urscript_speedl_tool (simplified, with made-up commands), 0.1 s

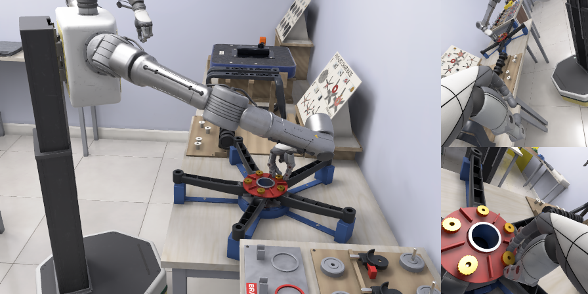R 229 748 1261, 0 100 1, -76 0 65, 17, tips 15 30 135, 27 68 136, 7 59 132, -11 47 60. L -360 529 2120, 0 100 0, -54 0 84, 4, tips 17 -36 122, 19 -66 124, 7 -47 80, -11 -43 71. Base. Camera 1620, 2 46 89, 100 -4 0

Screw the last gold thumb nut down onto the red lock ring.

right: speedl(in_tool([0.000, 0.000, 0.000, 0.00, 0.00, 0.00]), a=5)
right: rq_move(224)
right: set_thumb([-0.010, -0.105, 0.025])
right: set_index([0.005, 0.060, 0.010])
right: set_middle([0.000, 0.047, 0.012])
right: set_ring([0.000, -0.001, 0.027])
left: speedl(in_tool([0.000, 0.000, 0.000, 0.00, 0.00, 0.00]), a=5)
left: rq_move(246)
left: set_thumb([0.000, 0.000, 0.000])
left: set_index([0.000, 0.000, 0.000])
left: set_middle([0.000, 0.000, 0.000])
left: set_ring([0.000, 0.000, 0.000])
set_base([0.000, 0.000, 0.00])
